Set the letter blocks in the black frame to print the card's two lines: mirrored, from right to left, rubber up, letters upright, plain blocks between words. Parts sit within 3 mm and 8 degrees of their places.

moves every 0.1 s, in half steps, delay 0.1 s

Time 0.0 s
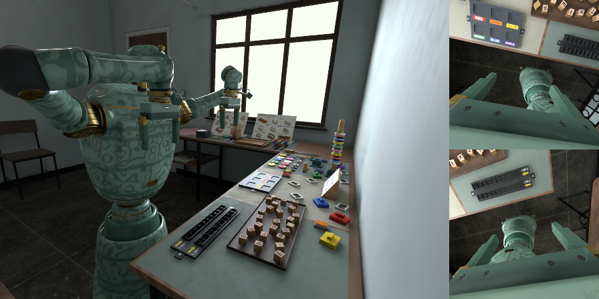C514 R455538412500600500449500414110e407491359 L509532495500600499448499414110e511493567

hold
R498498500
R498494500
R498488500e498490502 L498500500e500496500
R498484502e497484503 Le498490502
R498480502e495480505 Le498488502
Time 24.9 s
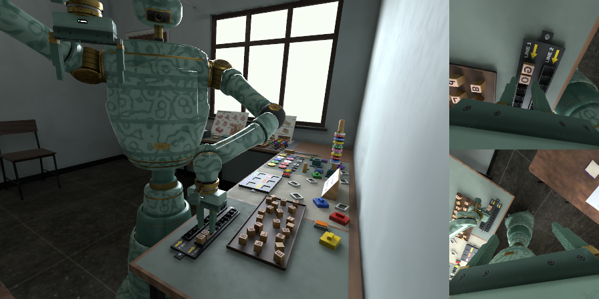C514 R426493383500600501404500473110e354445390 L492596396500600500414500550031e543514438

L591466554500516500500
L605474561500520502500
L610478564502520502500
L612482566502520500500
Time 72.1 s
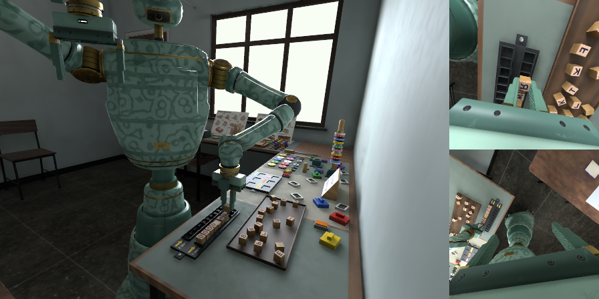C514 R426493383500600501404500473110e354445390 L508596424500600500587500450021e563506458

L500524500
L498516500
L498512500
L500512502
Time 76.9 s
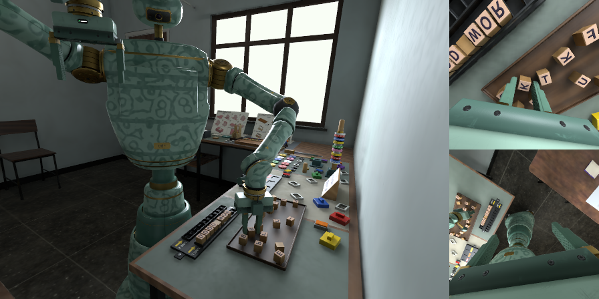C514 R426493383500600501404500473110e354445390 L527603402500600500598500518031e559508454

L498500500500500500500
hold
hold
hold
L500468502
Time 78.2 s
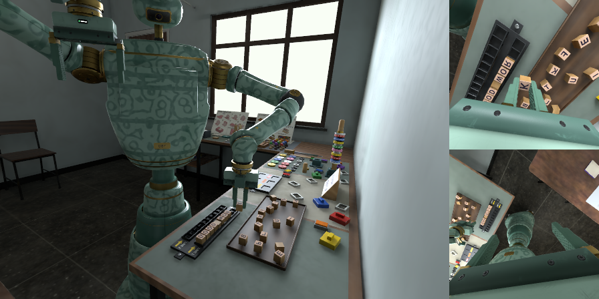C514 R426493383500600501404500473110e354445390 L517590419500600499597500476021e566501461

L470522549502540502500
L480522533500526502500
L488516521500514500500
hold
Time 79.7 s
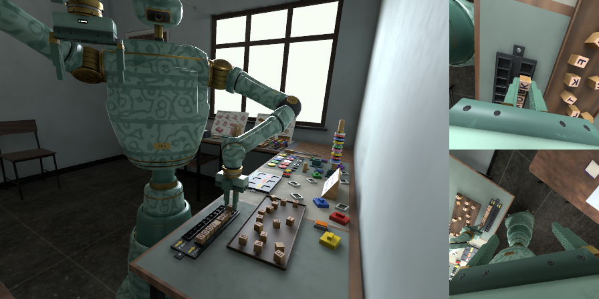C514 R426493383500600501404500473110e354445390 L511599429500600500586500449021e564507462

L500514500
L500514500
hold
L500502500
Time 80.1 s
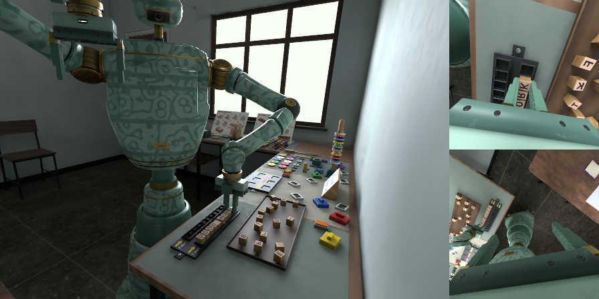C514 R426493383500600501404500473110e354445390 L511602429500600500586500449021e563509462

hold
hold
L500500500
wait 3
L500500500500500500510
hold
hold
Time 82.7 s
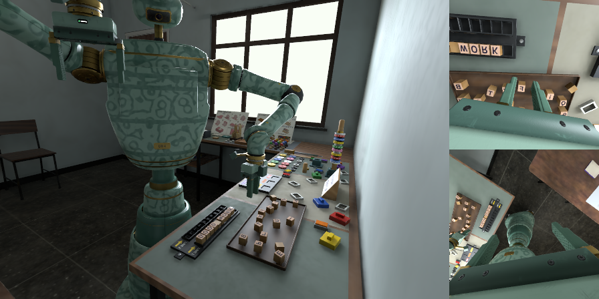C514 R426493383500600501404500473110e354445390 L533588438500600499557501582031e573495486

L540498516500420500500
L541500518500420498500
L541502518500420498500
L541504518500420500500
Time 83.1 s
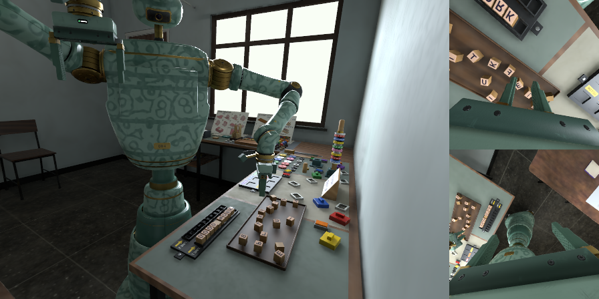C514 R426493383500600501404500473110e354445390 L543588442500600500493500600031e574490494

L538506516500420500500
L538508516500420498500
L536508515500424498500
L534510515502434500500
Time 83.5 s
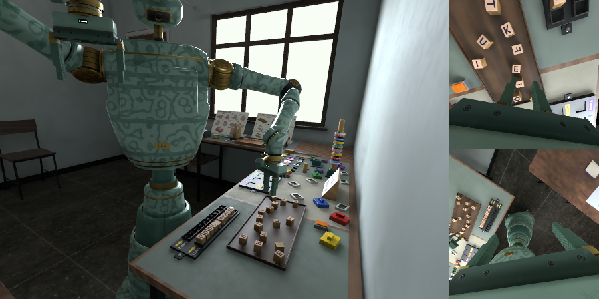C514 R426493383500600501404500473110e354445390 L551590444500600500443500582031e574489497

L525508511500448500500
L516506507500468500500
L509504504500486500500
L504502501500494500500
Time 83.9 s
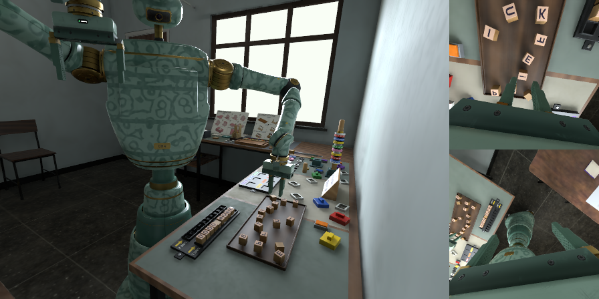C514 R426493383500600501404500473110e354445390 L557591447500600500416500554031e574488499

hold
hold
hold
hold
L498514500
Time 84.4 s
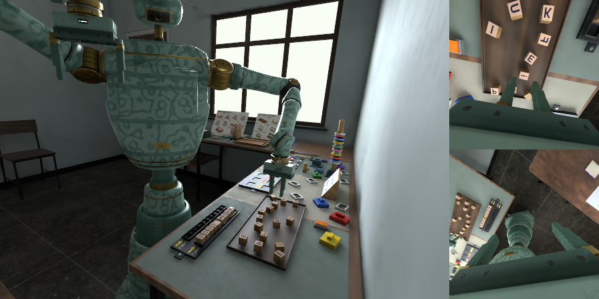C514 R426493383500600501404500473110e354445390 L557592447500600500415500552031e574488499

L500530500
L500542500
L500544500e498520474
L500538502500502498500
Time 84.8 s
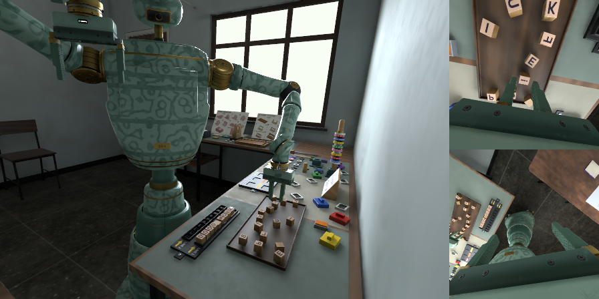C514 R426493383500600501404500473110e354445390 L557599447499600500415499552031e574491496

L500526500
L498514502500500500500
hold
hold
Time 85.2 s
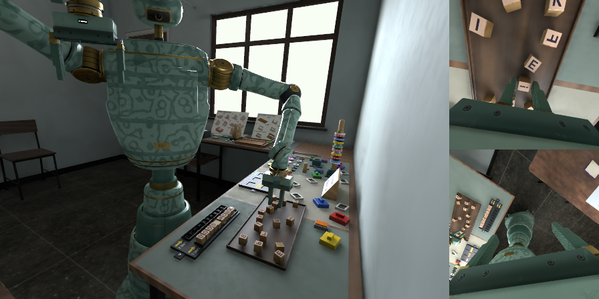C514 R426493383500600501404500473110e354445390 L557604447500600500415500553031e573494493

L500498500500500500482
hold
hold
hold
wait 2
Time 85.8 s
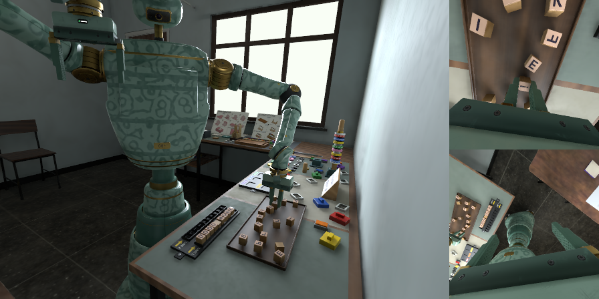C514 R426493383500600501404500473110e354445390 L557604447500600500415500553021e573494493

L500468502
L494438499
L470432492
L441444482
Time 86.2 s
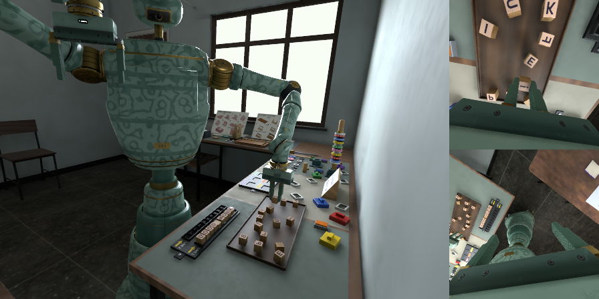C514 R426493383500600501404500473110e354445390 L556595447500600500415500553021e574490496

L411466474500498500500
L393486468
L384498466500498500500
L386502465500498500500
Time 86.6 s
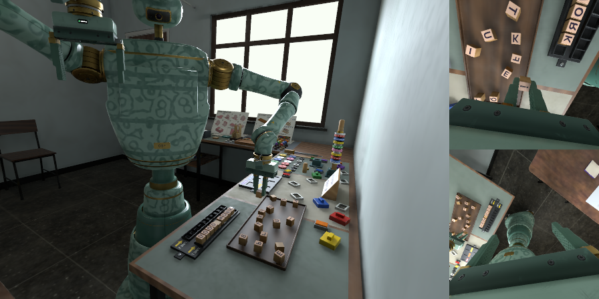C514 R426493383500600501404500473110e354445390 L536589441500600500414500552021e574492491

L403512470500498500500e480550425
L424522478
L448522485
L468518493
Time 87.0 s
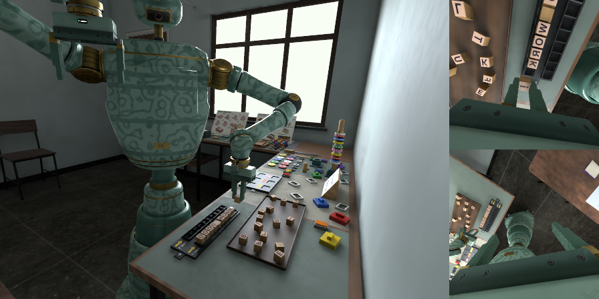C514 R426493383500600501404500473110e354445390 L516593435500600500414500551021e569504476

L487510497500498500500
L496504499
hold
hold
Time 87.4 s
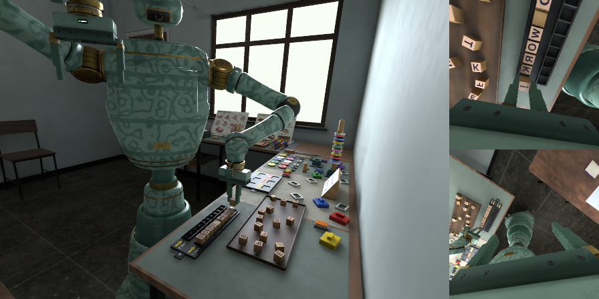C514 R426493383500600501404500473110e354445390 L514595435500600500413500550021e567507472

hold
L500504502
L500512502
L500522502
L500528502500502500500
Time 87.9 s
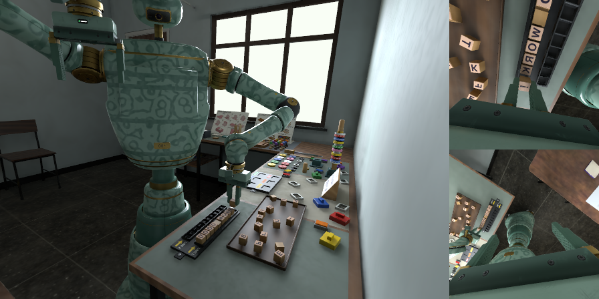C514 R426493383500600501404500473110e354445390 L514597435500600500413500550021e567508472

L500524500
L500516500
L500512500
L500514500
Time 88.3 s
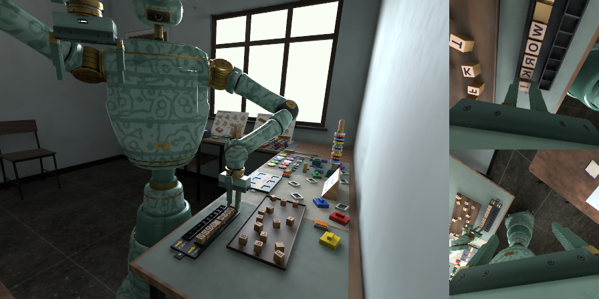C514 R426493383500600501404500473110e354445390 L514601435500600500414500551021e565510472

hold
hold
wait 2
L500502500500500500510
hold
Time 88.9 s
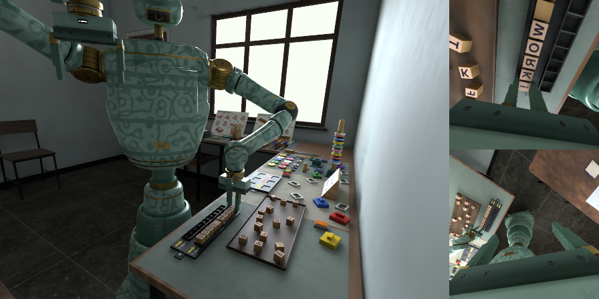C514 R426493383500600501404500473110e354445390 L514603435500600500414500551021e565511472

hold
hold
L500484500
L500460500
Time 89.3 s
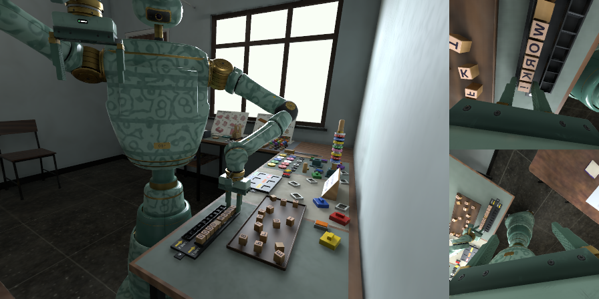C514 R426493383500600501404500473110e354445390 L514603435500600500414500551031e565511472

L503452497500490500500
L513464493500476500500
L524476487500456500500
L533480483500434500500
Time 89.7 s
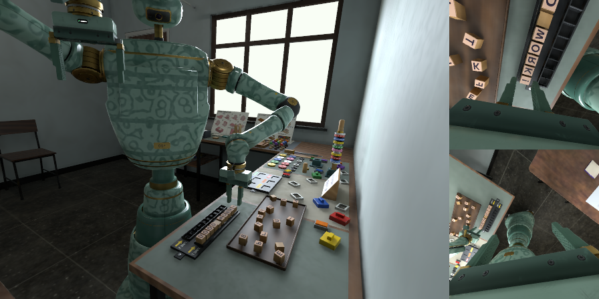C514 R426493383500600501404500473110e354445390 L515595434500600500410500543031e567507473

L537484480500420500500
L539486479500414498500
L538490477500414498500
L538494477500414500500
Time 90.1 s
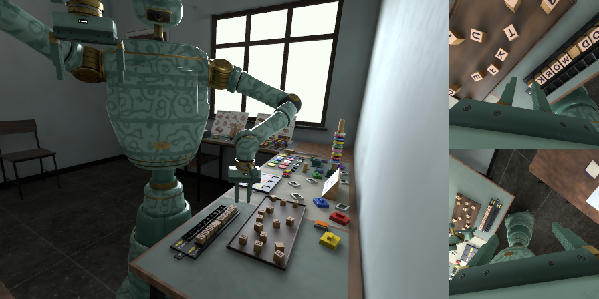C514 R426493383500600501404500473110e354445390 L523591429500600500401500489031e569504476

L538496477500416500500e506488501
L540498477500416498500
L536500478500420498500
L531502483500432500500
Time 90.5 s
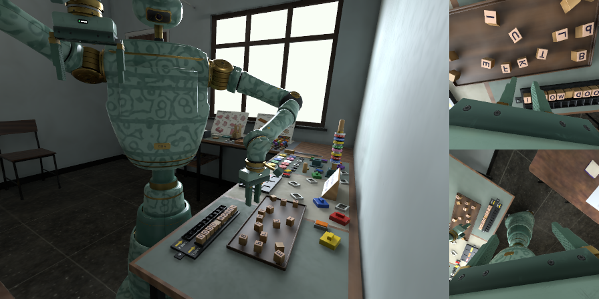C514 R426493383500600501404500473110e354445390 L531591424500600500427500431031e570502476

L524504489498450500500
L517504492498470498500
L509502494500486498500
L502500498500496500500
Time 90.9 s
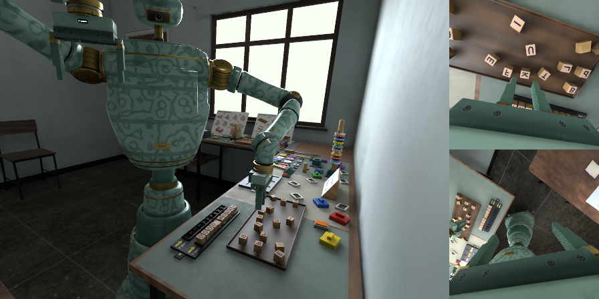C514 R426493383500600501404500473110e354445390 L537591421500600500459500409031e570502477

hold
hold
hold
hold
L500514500500498500500
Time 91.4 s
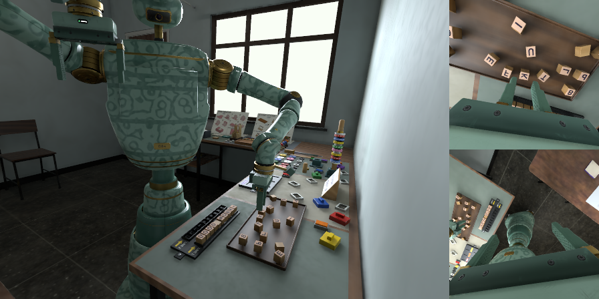C514 R426493383500600501404500473110e354445390 L537591421500600500461500408031e570502476

L500530500500496500500
L500542500
L498546500
L500540500
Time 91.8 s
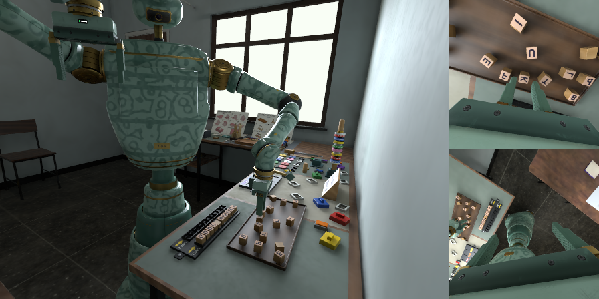C514 R426493383500600501404500473110e354445390 L537597421500600500462500407031e569505475

L500528500
L500514500500500498500
hold
hold
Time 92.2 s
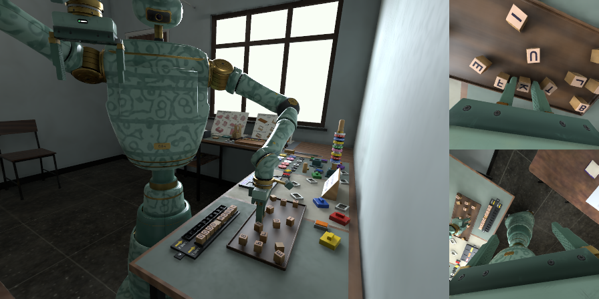C514 R426493383500600501404500473110e354445390 L537604421500600500462500407031e567509474

L500498502500500500482
hold
hold
hold
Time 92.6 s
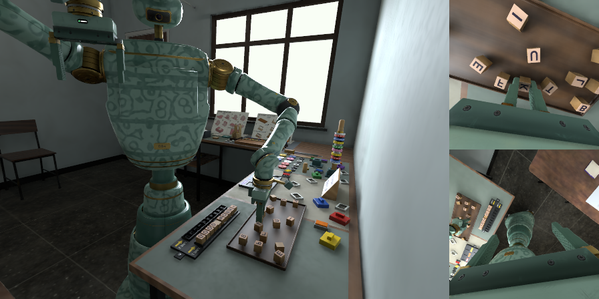C514 R426493383500600501404500473110e354445390 L537604421500600500462500407021e567509474

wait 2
L498468500
L496438499500502500500
L480434492500512500500
L459448482500528502500
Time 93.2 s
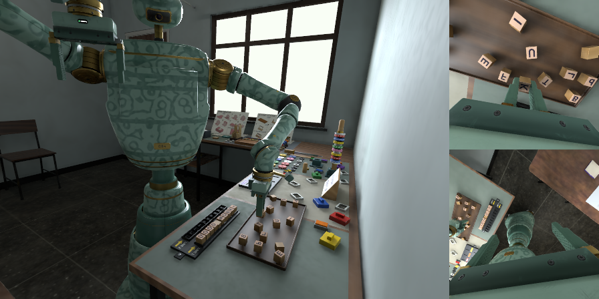C514 R426493383500600501404500473110e354445390 L536596420500600500461500408021e569505475

L437464473502548500500
L421478466502564500500e479512439
L414486463500572500500e471516433
L414490461500572502500e467518431
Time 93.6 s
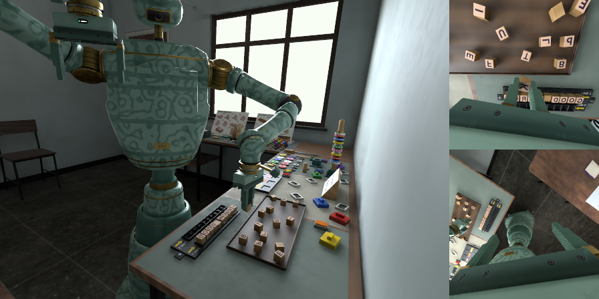C514 R426493383500600501404500473110e354445390 L522589414501600500429500430021e567506467

L414494463500572502500
L414498461500572502500
L412500462500572500500
L414504461498570500500
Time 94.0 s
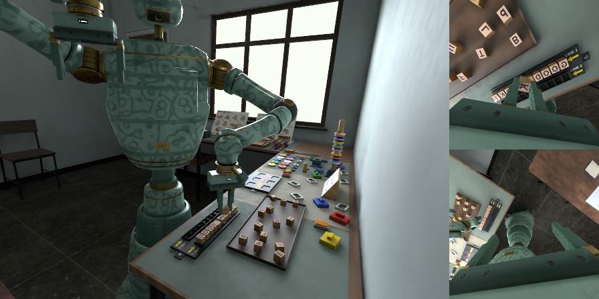C514 R426493383499600501404500473110e354445390 L503588406500600501403500477021e558510453

L414508463498572502500
L417512465500570502500
L430518468500562500500
L444522475500552500490
